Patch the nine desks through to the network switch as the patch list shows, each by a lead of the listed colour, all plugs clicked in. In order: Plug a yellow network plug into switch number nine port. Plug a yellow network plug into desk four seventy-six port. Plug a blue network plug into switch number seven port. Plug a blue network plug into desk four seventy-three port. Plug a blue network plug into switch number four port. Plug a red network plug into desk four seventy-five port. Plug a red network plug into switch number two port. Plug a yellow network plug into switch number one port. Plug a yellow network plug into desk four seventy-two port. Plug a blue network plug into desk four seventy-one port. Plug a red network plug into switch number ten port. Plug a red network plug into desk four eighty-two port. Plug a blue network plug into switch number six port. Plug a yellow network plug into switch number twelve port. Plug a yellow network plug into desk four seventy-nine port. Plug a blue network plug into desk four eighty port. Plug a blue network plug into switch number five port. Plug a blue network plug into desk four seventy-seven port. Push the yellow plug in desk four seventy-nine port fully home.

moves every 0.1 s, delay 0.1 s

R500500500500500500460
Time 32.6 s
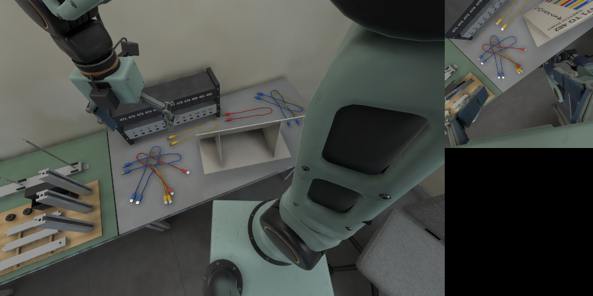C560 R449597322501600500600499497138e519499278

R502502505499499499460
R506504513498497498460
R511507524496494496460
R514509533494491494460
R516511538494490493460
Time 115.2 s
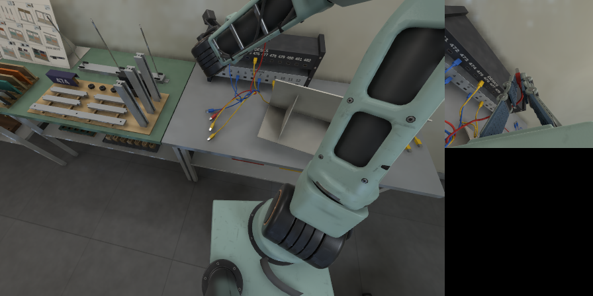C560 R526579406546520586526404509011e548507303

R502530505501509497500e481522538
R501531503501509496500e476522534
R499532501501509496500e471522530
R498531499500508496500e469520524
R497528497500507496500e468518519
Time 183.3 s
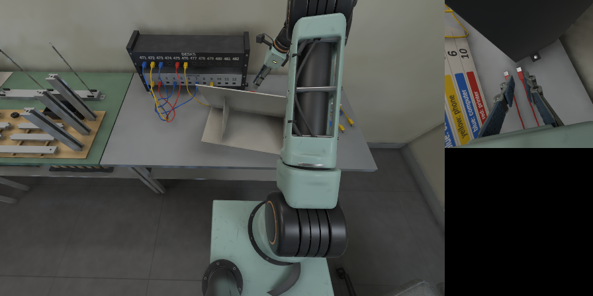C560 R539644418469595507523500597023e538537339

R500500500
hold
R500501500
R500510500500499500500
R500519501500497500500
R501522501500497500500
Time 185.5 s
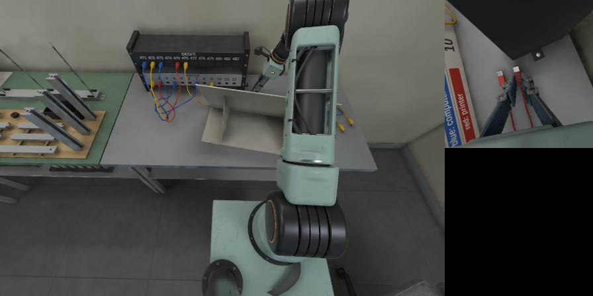C560 R539656418468594506518500598013e540544343

R498473491500509499500
R495474484499516499500e485467478
R493476477499522499500e480463473
R492480473499526499500
R492482472498528498500
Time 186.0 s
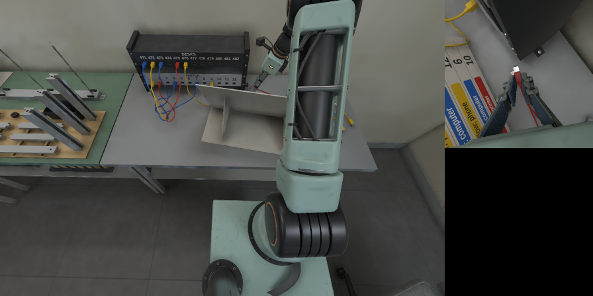C560 R537643410472595514544500590013e535530333

R491482472498528498500
R487483475498528498500
R483484479497529499500
R475489488496528499500
R469493497496525498500
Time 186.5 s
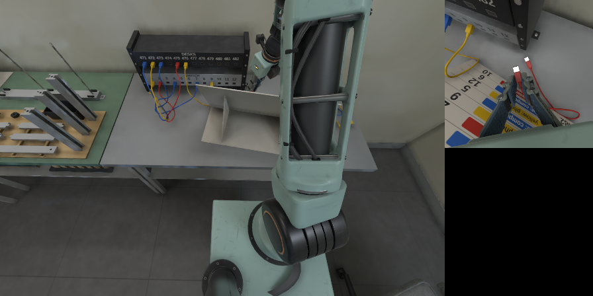C560 R530634397485596523584500554013e523514315

R469498505496519498500
R474502510497513499500e471511504
R481504511498508500500
R483504510499505500500
R478505512499507500500
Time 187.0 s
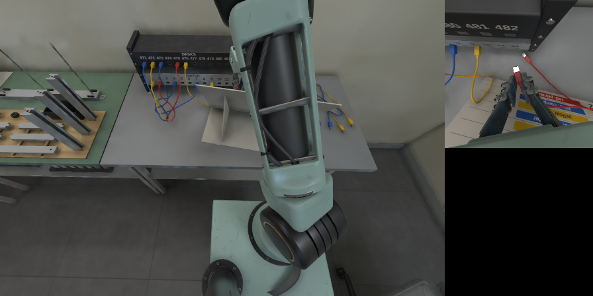C560 R516634401494598521596500529013e507517313

R469507515499510500500
R466510514502513500500
R466512508505514500500
R474512501507513501500
R483512497508511501500
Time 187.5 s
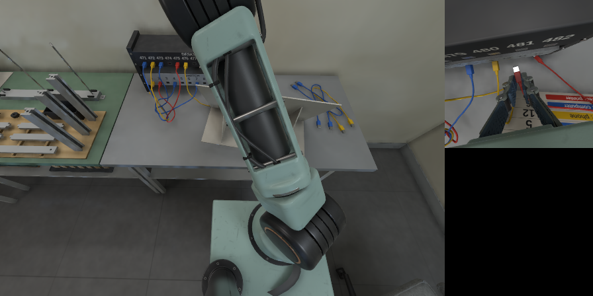C560 R500639407499597525600500507013e495524315

R492510500506507501500
R496507504503503500500
R499504504
R500502502500500500500
hold
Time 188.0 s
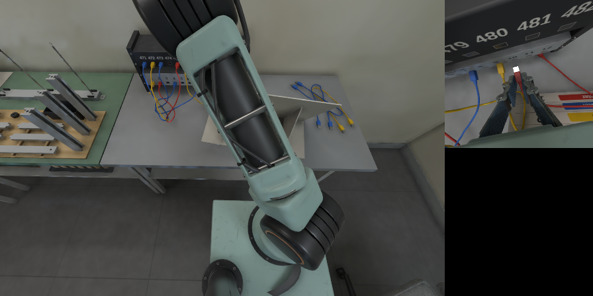C560 R497643407501595532600500498013e490526313

hold
hold
hold
hold
hold
